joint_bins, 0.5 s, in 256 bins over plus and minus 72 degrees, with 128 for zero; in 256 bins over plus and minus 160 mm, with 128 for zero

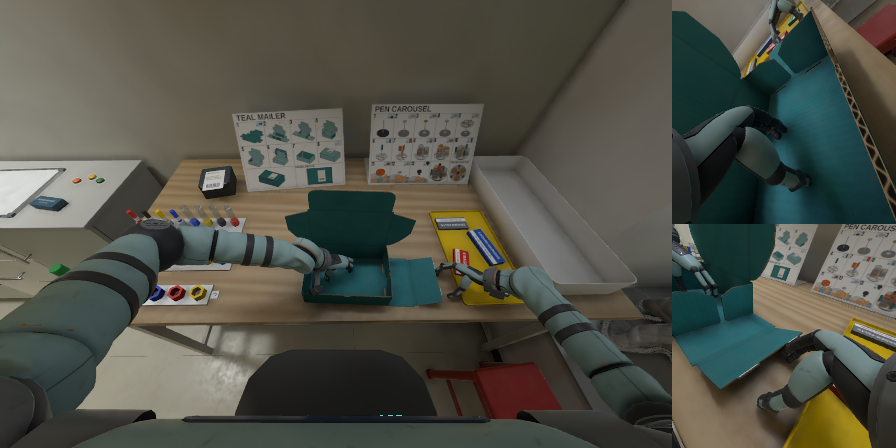R joints 0 47 -13 82 115 -60 -12, 370 -328 16, -18 56 -81, 95 30 0, 59, tips 13 3 104, 18 75 105, 4 74 105. L joints 62 31 -95 89 47 -32 43, 403 -10 14, 2 0 -100, -45 89 -1, 62, tips 12 -1 104, 17 -76 105, 3 -74 105. Torso joints 342. Base. Head 0 49. Camera 86 -1 666, 62 0 -78, 0 -100 0

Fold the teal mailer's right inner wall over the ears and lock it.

126 135 127 151 117 133 152 192 128 128 128 128 128 128 128 129 128 128 128 128 129 128 128 128 148 128 129 129 128 127 128 128 127 129 127 128 128 128 128 128
